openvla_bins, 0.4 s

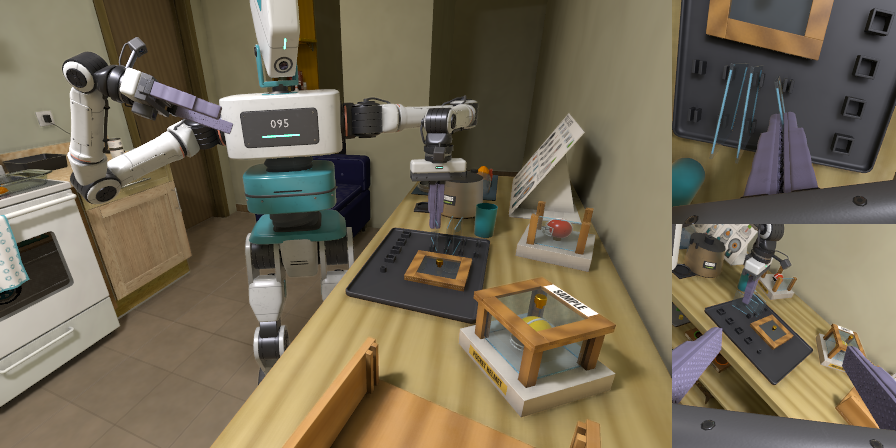R -234 -211 717, 94 31 15, 14 6 -99, 128. L 261 -2 933, 5 94 33, -99 2 10, 2. Base. Camera 446, -6 -92 -39

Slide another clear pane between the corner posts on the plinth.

128 128 128 128 128 128 255 130 78 106 128 130 129 0 128 128 128
